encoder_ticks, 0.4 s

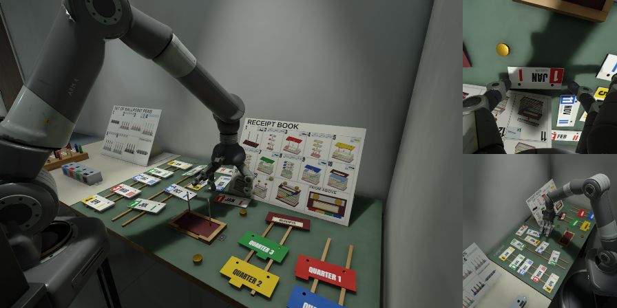R joints 47 26 2 106 -16 58 -130, 426 -368 52, -1 2 -100, 35 94 2, 109, tips 0 -67 176, 30 125 157, 0 65 178, -30 119 162. Torso joints 625. Base. Camera -286 -435 449, 93 7 -35, 7 -100 -3
2584,2344,2071,3252,1869,2703,567,109,0,-67,176,30,125,157,0,65,178,-30,119,162,625,0,0,2048

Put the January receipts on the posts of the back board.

2591,2346,2074,3249,1873,2693,555,109,0,-67,176,30,125,157,0,64,178,-30,124,158,625,0,0,2048
